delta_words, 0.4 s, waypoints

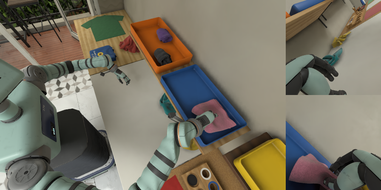R 275 532 201, 47 84 28, 77 -54 33, 6, tips 15 32 103, 18 52 105, 4 51 105. L -125 793 565, 20 96 -18, -90 25 36, 30, tips 12 -18 104, 18 -61 105, 3 -61 105. Base. Camera 1696, 1 86 51, 100 -1 0

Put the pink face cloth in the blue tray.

R left 3 down 15 near 2 tipnear 3 tipleft 8 close 6t500517493i499485495m500492497 L right 0 open 1t500500500i500501500m500500500 B500500500
